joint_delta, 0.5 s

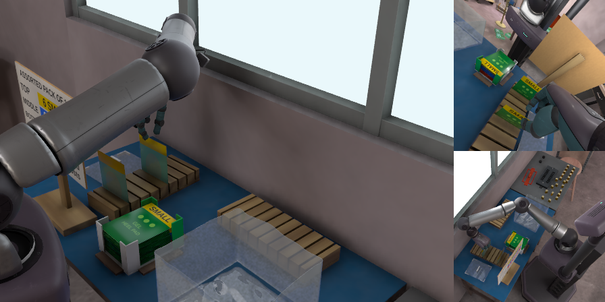R joints -14 74 70 53 -39 110 -131, 445 348 151, 1 0 -100, -95 -30 -1, 8, tips 15 30 124, 16 63 126, 6 44 74, -10 40 66, -22 39 59. Torso joints 683. Base. Camera 51 -711 707, 43 77 -48, 87 -49 1

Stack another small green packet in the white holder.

R503517492506495480490493t500504500i500494499m500500500r500500500l500500500 B500500500
